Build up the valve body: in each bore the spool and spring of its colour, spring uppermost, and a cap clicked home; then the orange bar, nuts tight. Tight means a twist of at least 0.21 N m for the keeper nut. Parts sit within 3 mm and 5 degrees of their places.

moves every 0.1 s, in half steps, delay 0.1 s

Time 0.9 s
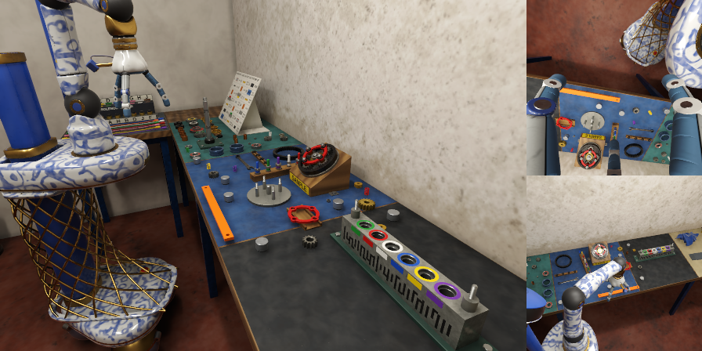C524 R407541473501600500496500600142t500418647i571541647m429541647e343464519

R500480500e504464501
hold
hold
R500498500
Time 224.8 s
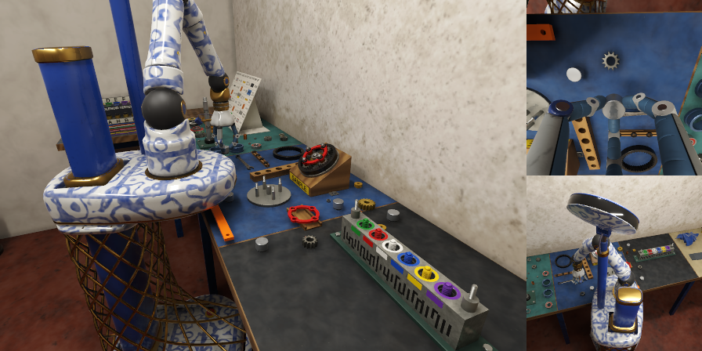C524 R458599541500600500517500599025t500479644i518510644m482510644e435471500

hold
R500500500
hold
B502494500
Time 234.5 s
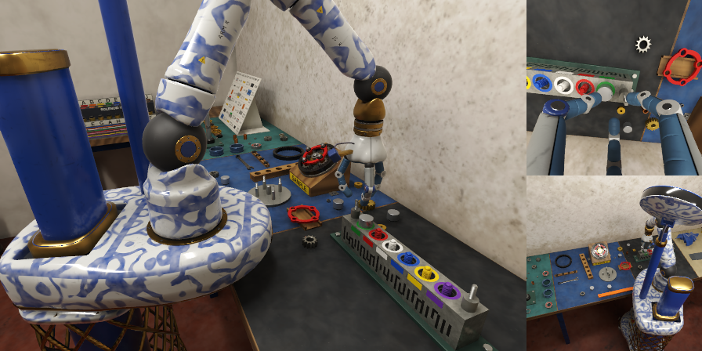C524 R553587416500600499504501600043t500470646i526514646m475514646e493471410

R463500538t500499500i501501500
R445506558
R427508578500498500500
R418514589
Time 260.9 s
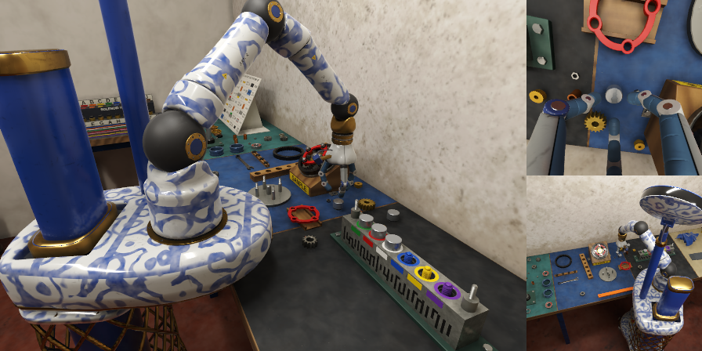C524 R553609466500600499499501600044t500470647i526515646m474515646e498493441

hold
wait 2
R502516499
R502532499
R502542501e510526515
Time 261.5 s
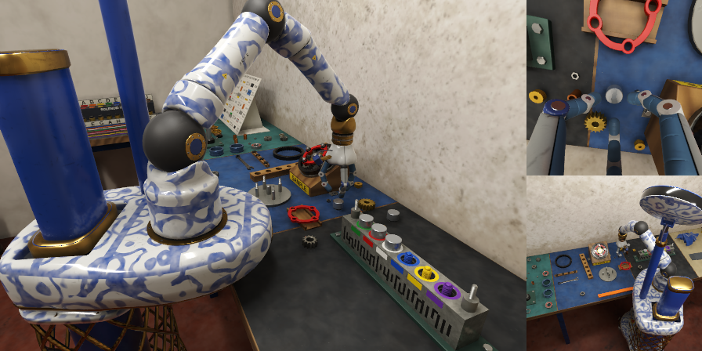C524 R554612466500600499499501600044t500470647i526515646m474515646e500495441

R500542500t500502500i498499500m502499500
R500534500t500508498i491495497m509495497
R501526498t500502500i498499500m501499500
Rt500509497i489494496m510494496
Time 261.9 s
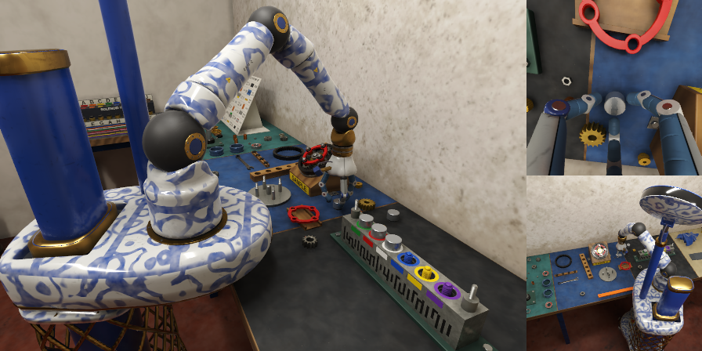C524 R554619466500600499499501600035t500474646i522512645m478512645e502500443

R500504500t500497501i503502502m497502502
Ri503502501
Rt500504499i494497498m506497498
Rt500521490i474485485m525486485
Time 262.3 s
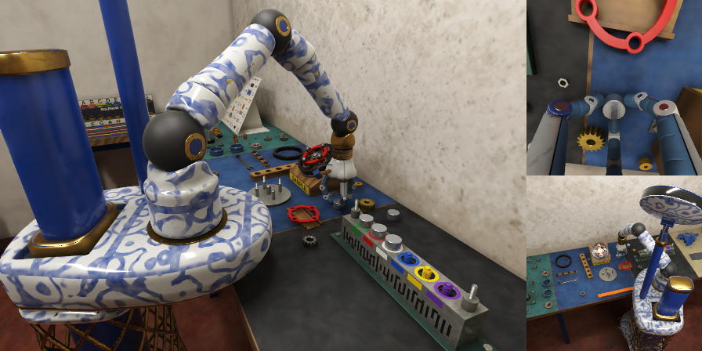C524 R554620466500600499498501600036t500473646i522513646m477513646e502500443

Rt500534481i461478470m539478470
Rt500505498i492496497m508496497
Rt500518491i477487486m524487486
Rt500530482i464479470m537479471
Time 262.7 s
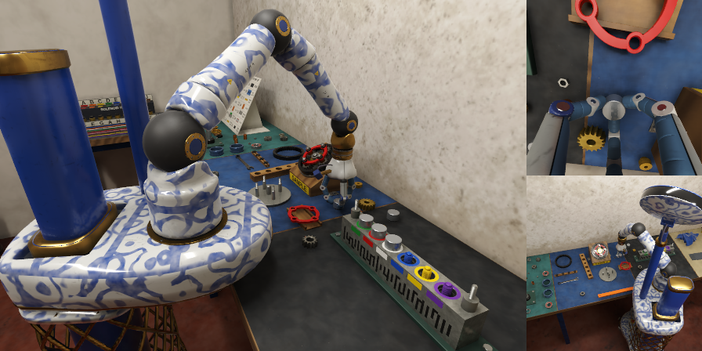C524 R554621466500600499498501600027t500478645i518511645m481511645e502500443

Rt500532479i462478466m539478466
Rt500532480i462478467m538478468
Rt500530481i464479469m536479470
Rt500529482i464479470m536479471
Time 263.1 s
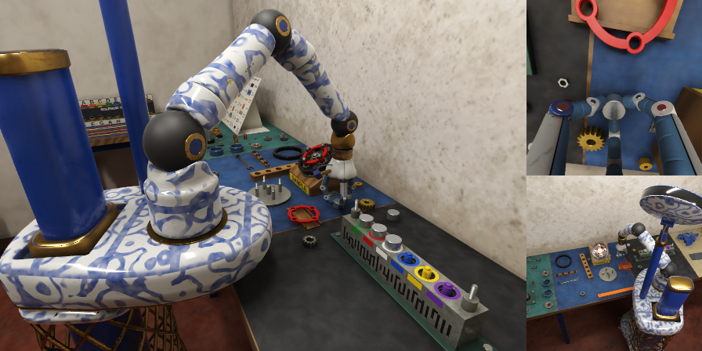C524 R554620466500600499498501600026t500479644i518510645m482511644e502500443

Rt500529483i464480471
R498488499
R500466500i465480471m535479472
R503440488t500531481i462478467m537478468
R507422467t500531480i462478466m538478467
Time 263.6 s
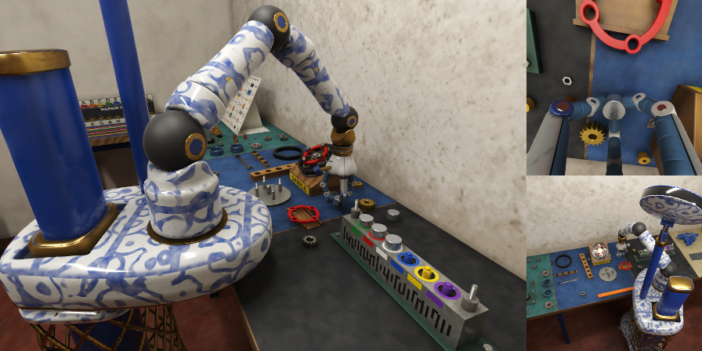C524 R554616466500600500498500600026t500479644i518510645m482510644e501498443

R511418439
R515424413e488442447
R520430398e491446442
R521432394e492452440
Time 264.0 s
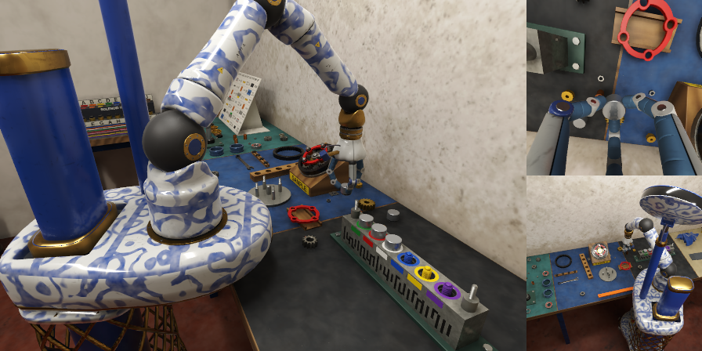C524 R557598449501600500499500600025t500479644i518510645m482510644e498483430

R519438399e493460442
R518446412e493468450
R512460433e495478465
R509474453
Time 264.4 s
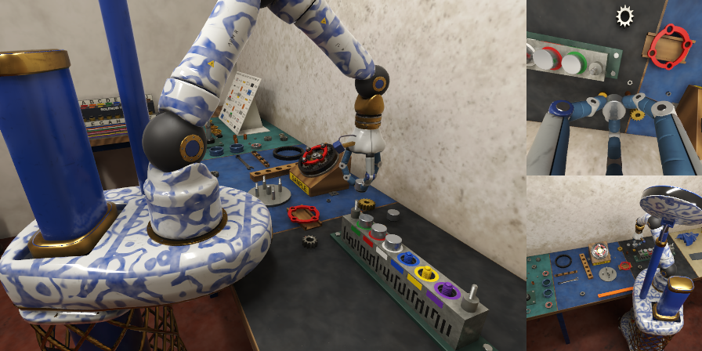C524 R560588432500600500499500600025t500479644i518510645m482510644e496477421

R508482465
R507486467
R507488467
R506494471
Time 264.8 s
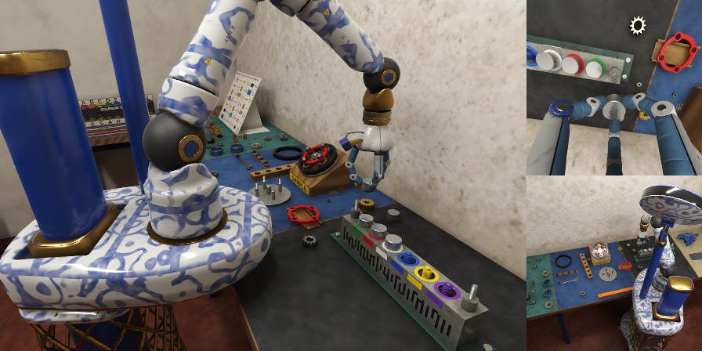C524 R561584423500600500499500600025t500479644i518510645m482510644e496474416

R507498458
R511502437
R517504409
R522506388e526502464
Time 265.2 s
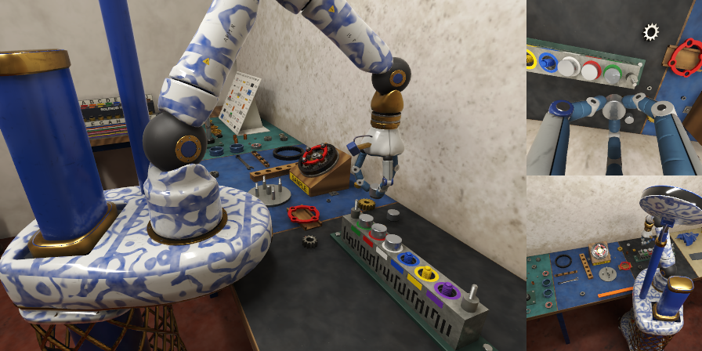C524 R564584410500600500499500600025t500479644i518510645m482510644e499474411

R522506380e529506460
R521506379e532508459
R519514393e533514461
R515528415e535518470
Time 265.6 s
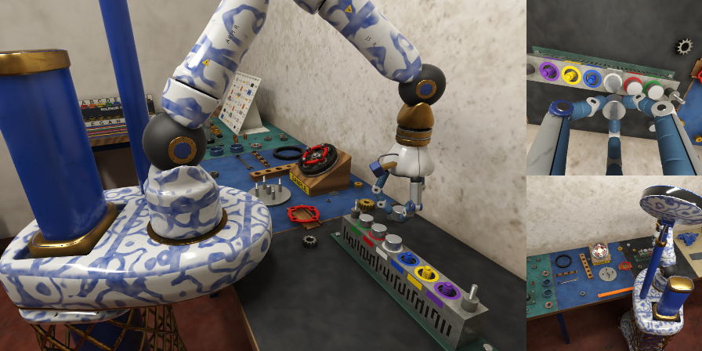C524 R568586388500600500499500600025t500479644i518510645m482510644e503475404

R508536446e532520482
R503536474e525516492
R502526492e515512498
Re506506500
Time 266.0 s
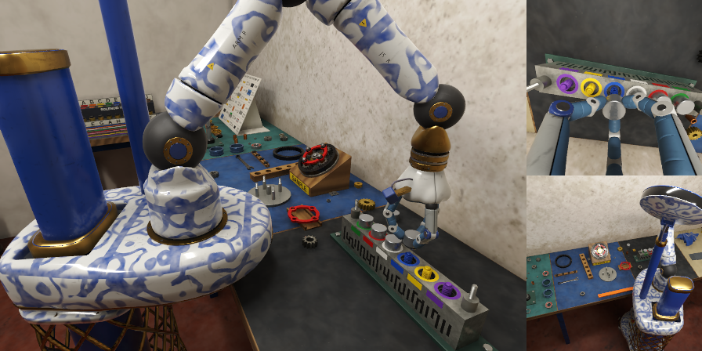C524 R569593379500600499499501600025t500479644i518510645m482510644e511479400

R499502502
hold
hold
R500498500
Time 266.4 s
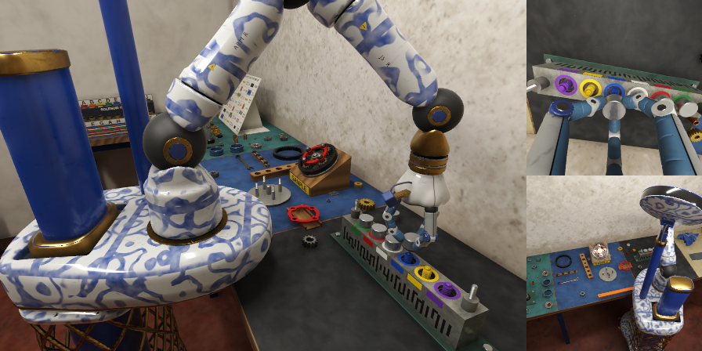C524 R569594379500600499499501600025t500479644i518510645m482510644e511479400

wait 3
R500510500
R498520499
R498526499
R500524500
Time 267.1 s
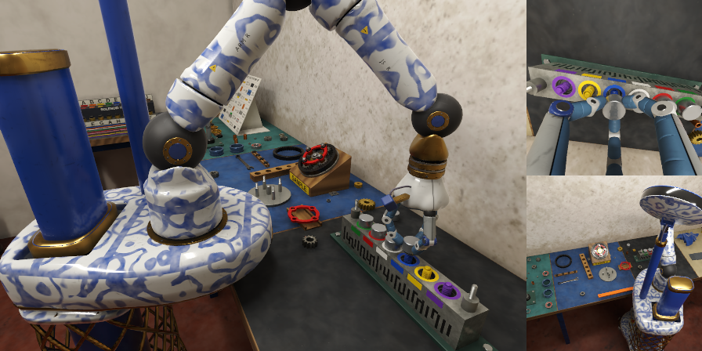C524 R569597379500600499498501600025t500479644i518510645m482510644e512481400

R500522500
R498522499
R498522499
R500524500
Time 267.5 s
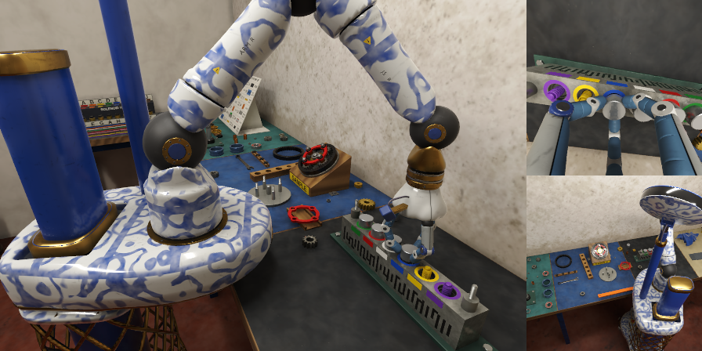C524 R569601379500600499499501600025t500479644i518510644m482510644e514482400

R500524500
R500530500
R500530500
hold
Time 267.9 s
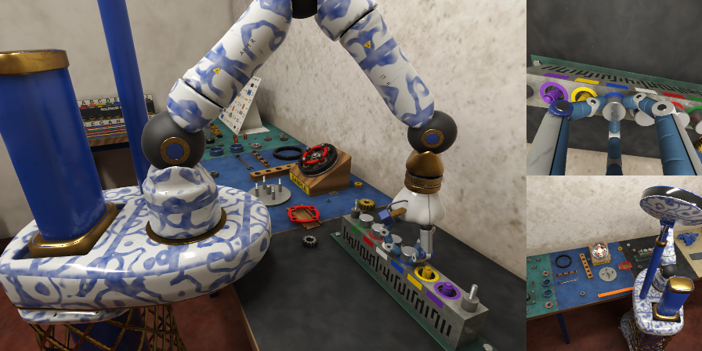C524 R569603379501600499499501600025t500479644i518510643m483510643e516483399

R500520500i462478469
R500512500
R500508500
R500504500
R500502500
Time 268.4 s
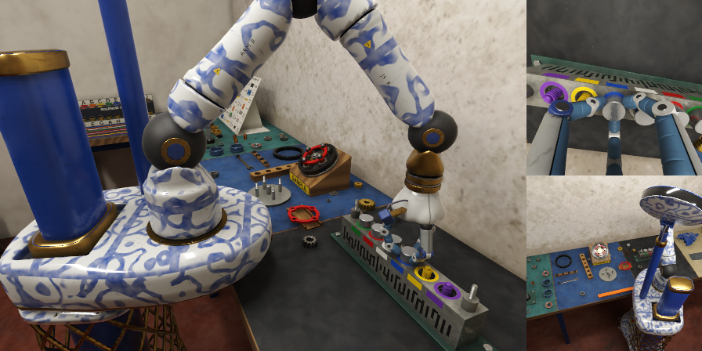C524 R569602379501600499499501600025t500479644i518510644m483510644e515483399

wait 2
R500502500t500527485i466481475m533481475
R500500500t500522489i472484482m528484482
R500498500t500516493i478488488m521488488e500502506
R500494500t500511496i485492493m514492493e498500506
R500492500t500507498i490495496m509495496e497498503
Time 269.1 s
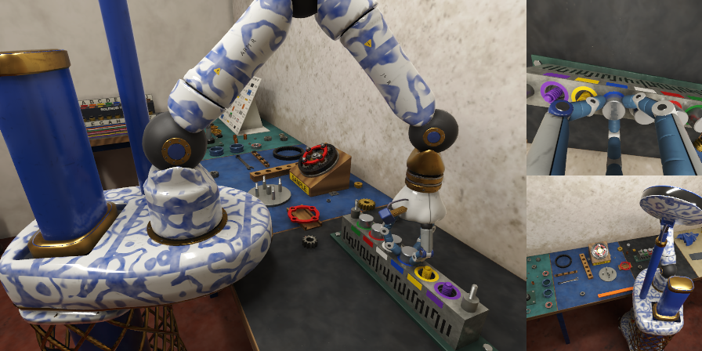C524 R569602379500600499499501600026t500478645i518510644m482510644e515483400

R501490498t500505498i493496497m507496497e496496499
R501490498t500504499i494497498m506497498e498496499
Rt500503499i495498498m505498498e498496499
R500494500i495498498m504498498
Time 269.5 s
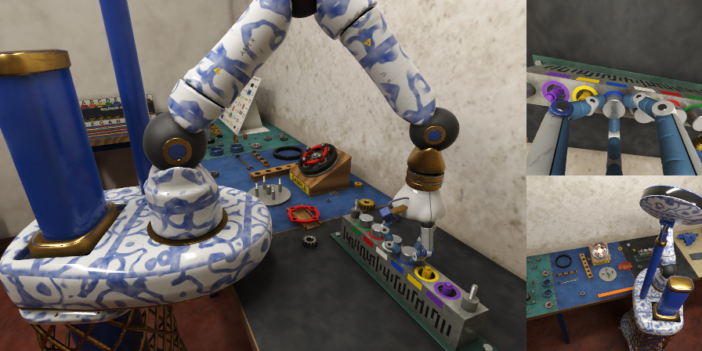C524 R569601379500600499499501600029t500477645i519511646m481511646e515483400

Rt500502499i496498498m503498498
Rt500501499i497498498m502498499
R500496500t500501500i499499500m501499500
R500494500t500499500i501500500m500501500
Rt500499500i501501500m499501500
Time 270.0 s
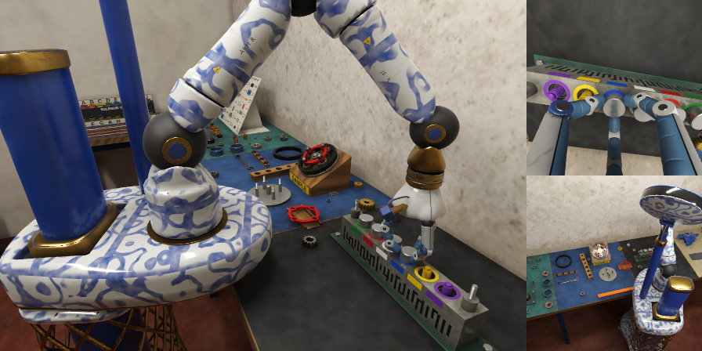C524 R569600379500600499499501600031t500476646i521512646m480512646e514482400

R500492500t500500499i500500499m500500499
R501478504t500499500m499500500
R503462511t500498500i502501500m498501500
R509460534t500496501i505503501m495503501
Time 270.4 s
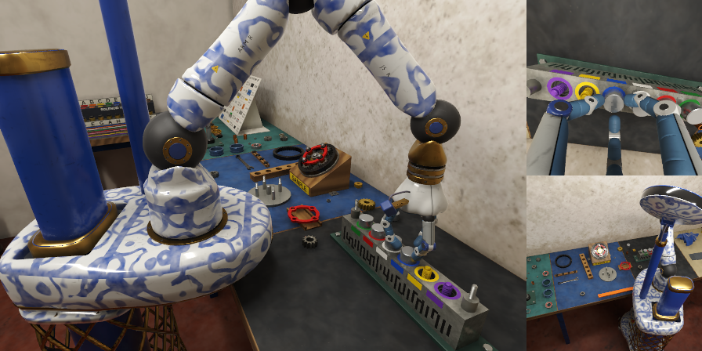C524 R570596380500600499499501600033t500475646i521512646m480512646e512480400

R517472561t500496501m495503501
R525490590t500496501m496502501
R532506610i502501500m497501500e506524554
R534518619m498501500e513534559
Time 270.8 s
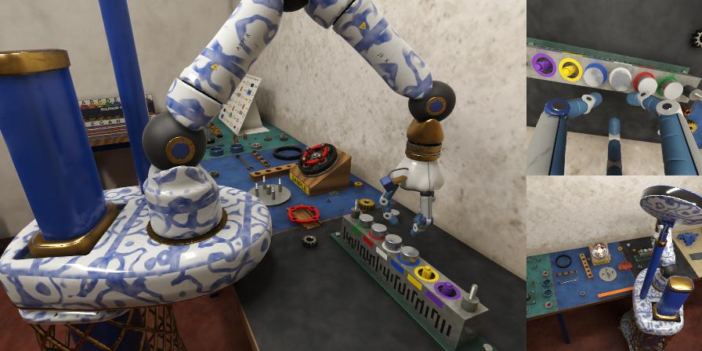C524 R575593397500600499499501600043t500470647i526515647m475515646e511482408

R533526621e517540561
R532532619e518546557
R532538617e520554555
R533542615e521560551
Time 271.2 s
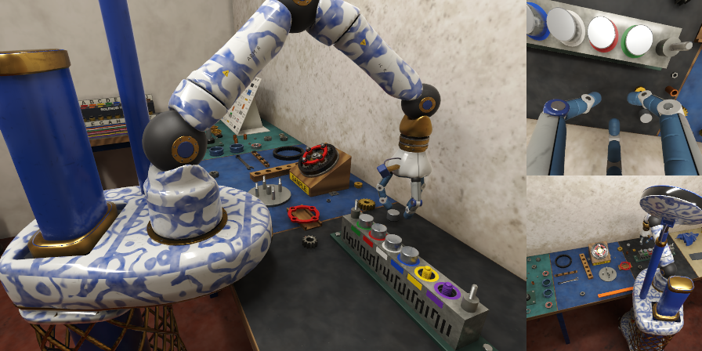C524 R582599422500600499499501600044t500470647i526515646m474515646e515492421

R530542610e520562549
R526538596e518560542
R522532579e514552533
R516524554e511538520
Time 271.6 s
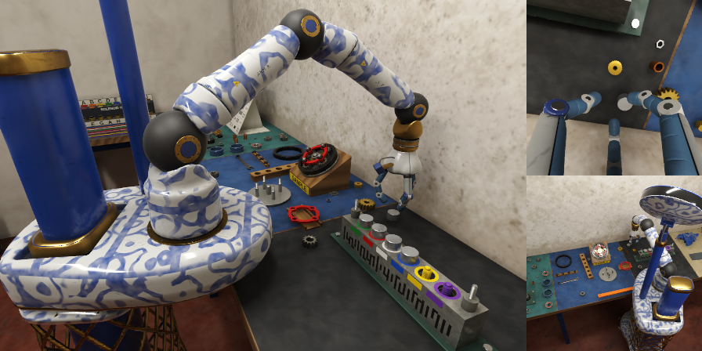C524 R587606441500600499498501600044t500470647i526515646m474515646e518502428

R511514536e507526512
R505506518e503512505
Re501504502
hold
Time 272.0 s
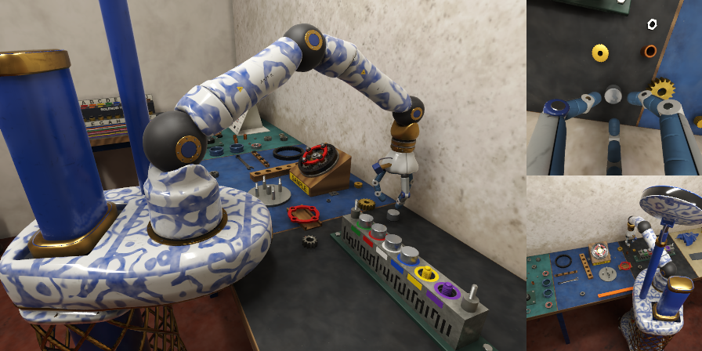C524 R589609447500600499498501600044t500470647i526515646m474515646e519508432

hold
hold
R502516499
R505532497
R505542497
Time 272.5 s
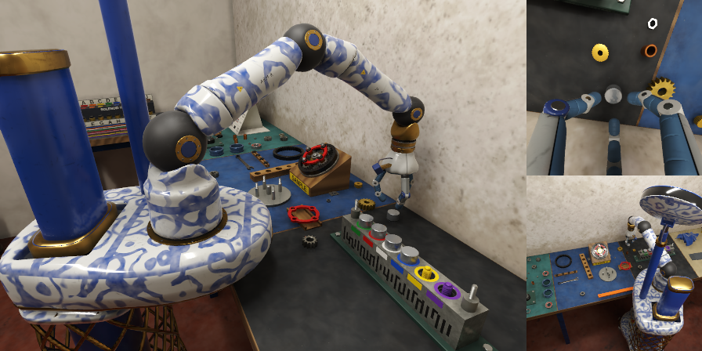C524 R589611447500600499498501600044t500470647i526515646m474515646e521510432

R501542498t500503500i498499500m502499500
R499534498t500505499i495497499m505497499
R501524498t500515494i482490492m518490492
R501514498t500502499i498499499m502499499
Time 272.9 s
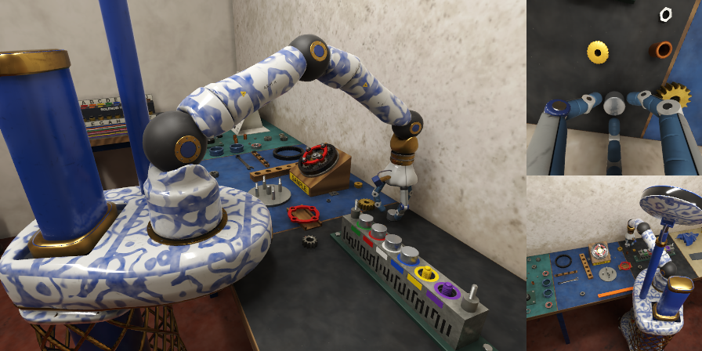C524 R590619447500600499498501600038t500473646i523513646m476514646e522514432

Rt500497502i503502502m497502502
Rt500494503i506503503m495503503
R500500500t500502499i496498499m504498499
Rt500521490i475486486m525486486
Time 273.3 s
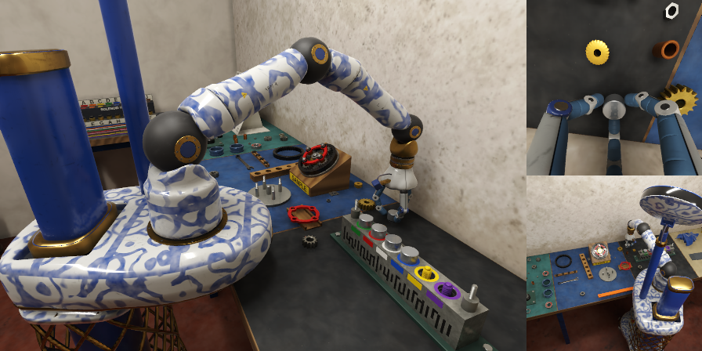C524 R590620447500600499498501600038t500473647i524513647m477514646e523515432

Rt500503500i499499500m501499500
Rt500502500i496498499m504498499
Rt500516493i479488489m521488489
Rt500530482i464479472m536479472
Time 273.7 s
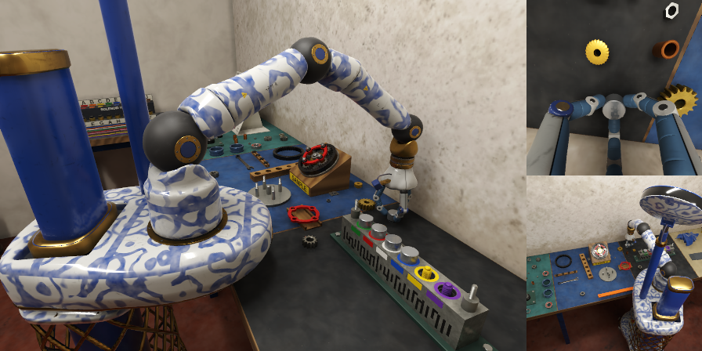C524 R590620447500600499498501600029t500477646i520511645m480511645e523515432

Rt500532480i462478468m538478468
Rt500529482i465480472m535480472
Rt500527484i467481474m533481474
Ri468481475m533481475
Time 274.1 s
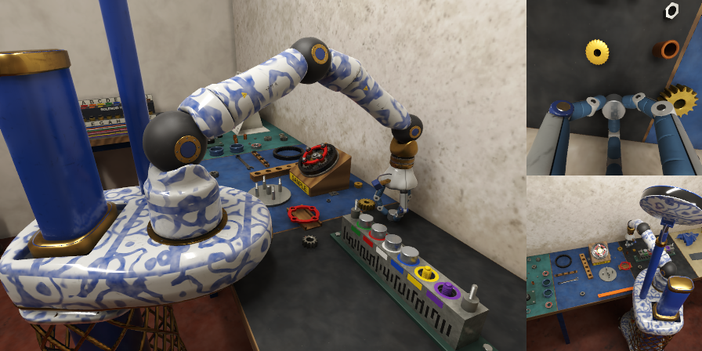C524 R590620447500600499498501600026t500479645i518510645m482510645e523515432

Rt500526485
R500496500
R500480500
R501458498t500529482i465480471m535480471
R498430485t500531480i463479467m537479467
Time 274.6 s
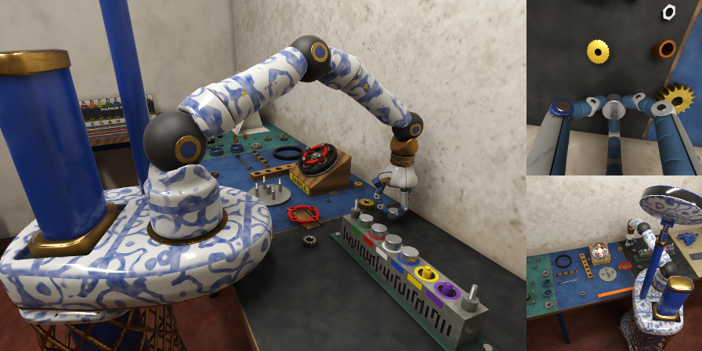C524 R590616447500600499498501600026t500479645i518510645m482510645e522512431

R496410470i462478467m538478467e478440484
R493406450t500531480e475434477
R492414440e477436469
R492426438e482444468
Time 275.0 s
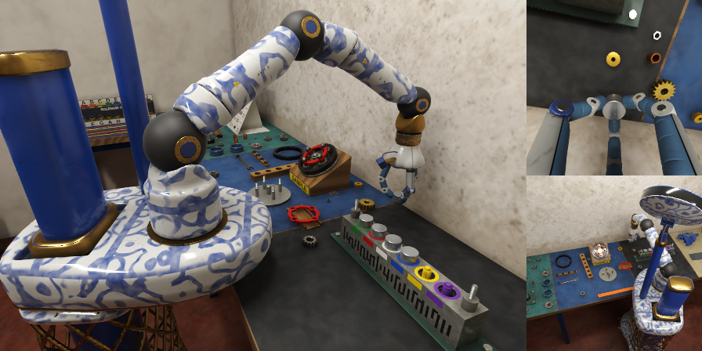C524 R588600439501600500498500600025t500479644i518510645m482510645e518502428

R494440446e485458473
R495458465
R496472476
hold
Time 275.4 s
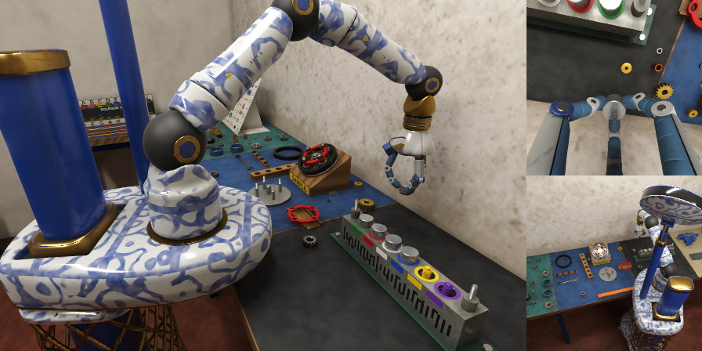C524 R587589429501600500498501600025t500479644i518510645m482510645e514492422

R499496496
R500500500
hold
hold
B498494500
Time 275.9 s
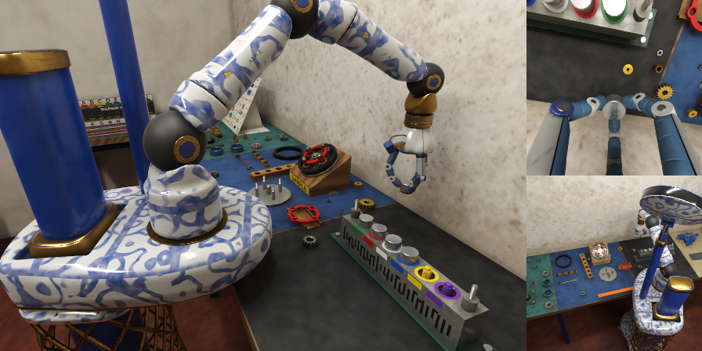C524 R587588428500600499499501600025t500479644i518510645m482510645e514491422

B496484500
B493473500
B491464500
B488457499
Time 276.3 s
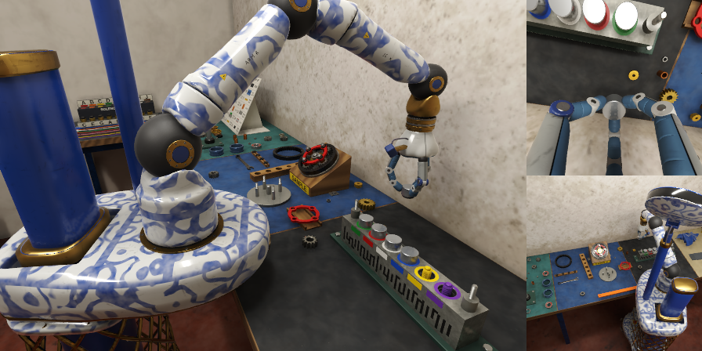C524 R585588419500600499499501600025t500479644i518510645m482510645e511491412

B487452499
B487450500
B488452500
B488456500
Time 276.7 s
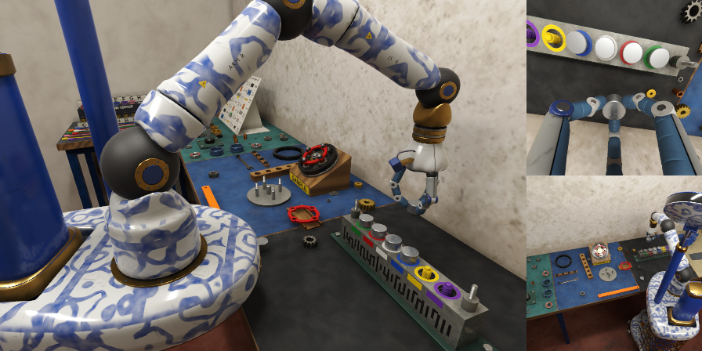C524 R580588400500600499499501600025t500479644i518510645m482510645e508491396

B490463499
B492472500
B496483500
hold
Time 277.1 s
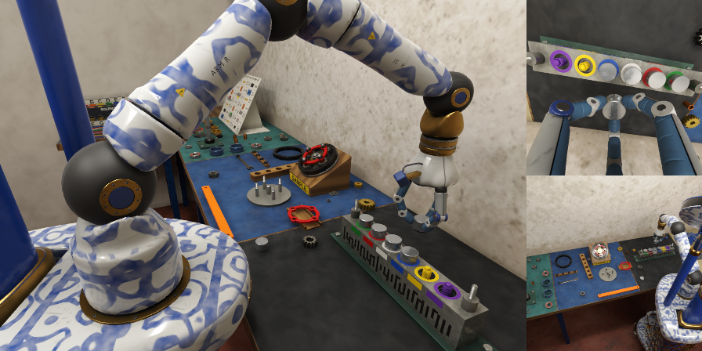C524 R576588385500600499499501600025t500479644i518510645m482510645e503491379

hold
hold
hold
hold
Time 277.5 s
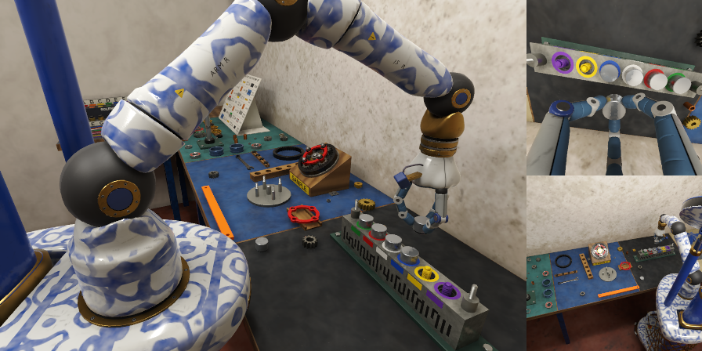C524 R577588385500600499499501600025t500479644i518510645m482510645e504491379

hold
R496498482
R492496461
R488494437
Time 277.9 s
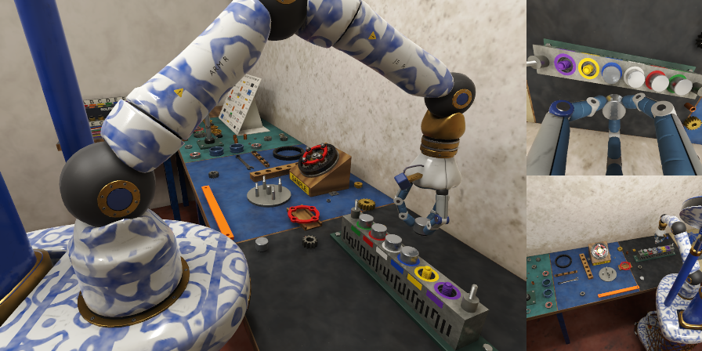C524 R576588382500600499499501600025t500479644i518510645m482510645e503490377

R487496426
R488510430500498500500
R491526450
R495532474
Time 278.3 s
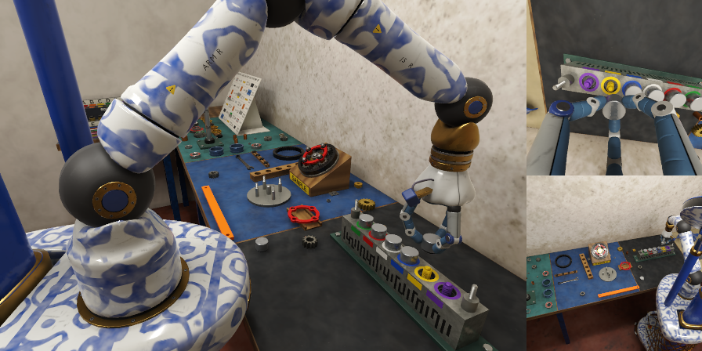C524 R574590368501600500498500600025t500479644i518510645m482510645e504487371

R497528489
R499516498
Rt500531481i462478466m538478466
hold
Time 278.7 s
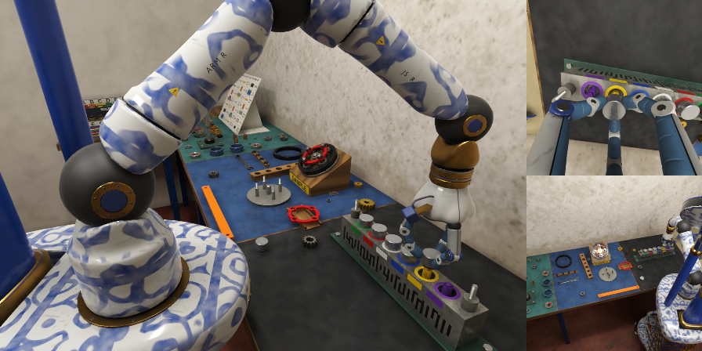C524 R573594367500600499498501600025t500479644i518510645m482510645e505488371

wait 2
R501510504
R502522507
R500528506
R499528502e509516511
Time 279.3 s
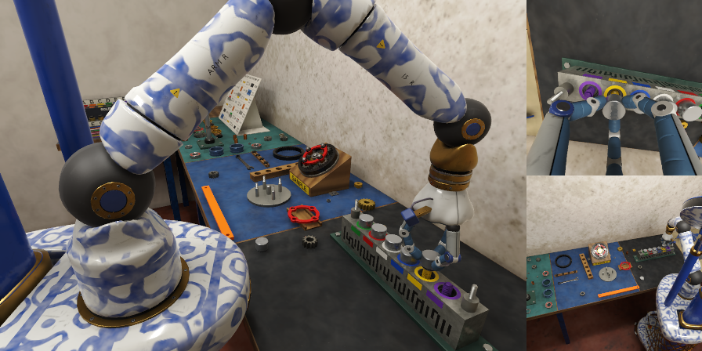C524 R574596368500600499498501600025t500479644i518510645m482510645e506490371

R498528499
R500528500
R500528500
R500530500
